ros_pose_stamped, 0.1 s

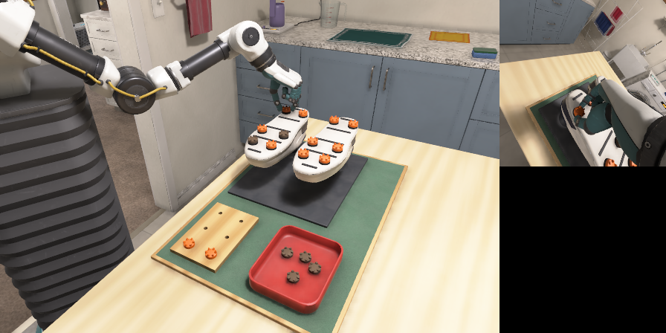R 638 -245 1015, 0 1 -100, 88 -48 -1, 9, tips 15 30 124, 15 64 125, 7 43 64, -10 41 58, -21 40 52. Base. Camera 151 -1042 1445, 35 75 -56, 90 -44 -4
pose: {position: {x: 0.6383, y: -0.2445, z: 1.0148}, orientation: {x: -0.861, y: -0.509, z: -0.002, w: 0.005}}
gripper: {position: 0.0087}
thumb: {thumb_x: 0.0150, thumb_y: 0.0298, thumb_z: 0.1239}
index: {index_x: 0.0154, index_y: 0.0636, index_z: 0.1253}
middle: {middle_x: 0.0065, middle_y: 0.0434, middle_z: 0.0642}
ring: {ring_x: -0.0096, ring_y: 0.0411, ring_z: 0.0575}
little: {little_x: -0.0213, little_y: 0.0403, little_z: 0.0521}
base: {forward: 0.0000, left: 0.0000, turn_left: 0.000}

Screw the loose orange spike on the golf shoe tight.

pose: {position: {x: 0.6390, y: -0.2449, z: 1.0153}, orientation: {x: -0.959, y: -0.282, z: 0.002, w: 0.001}}
gripper: {position: 0.0000}
thumb: {thumb_x: 0.0160, thumb_y: 0.0421, thumb_z: 0.1203}
index: {index_x: 0.0173, index_y: 0.0508, index_z: 0.1210}
middle: {middle_x: 0.0065, middle_y: 0.0439, middle_z: 0.0632}
ring: {ring_x: -0.0102, ring_y: 0.0416, ring_z: 0.0570}
little: {little_x: -0.0213, little_y: 0.0412, little_z: 0.0512}
base: {forward: 0.0001, left: -0.0001, turn_left: 0.000}
